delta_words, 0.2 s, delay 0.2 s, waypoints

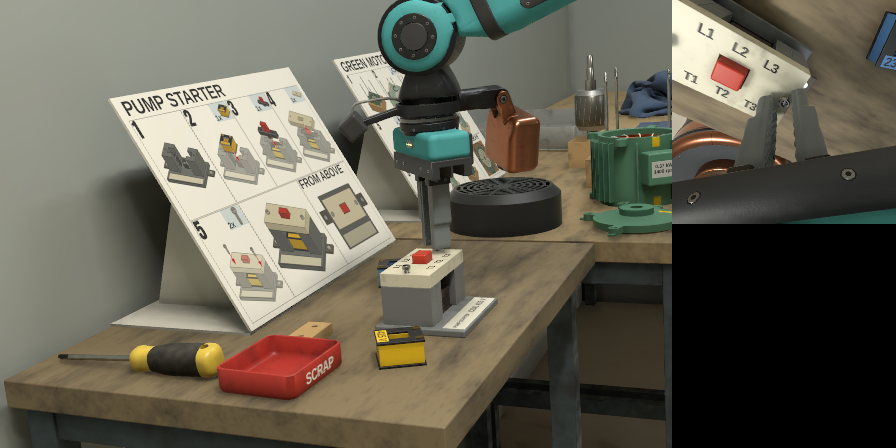R 91 249 1072, 0 100 0, -30 0 95, 15. Camera 1090, -2 21 98, 100 9 0

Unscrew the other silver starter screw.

R away 1 cw 10 close 15
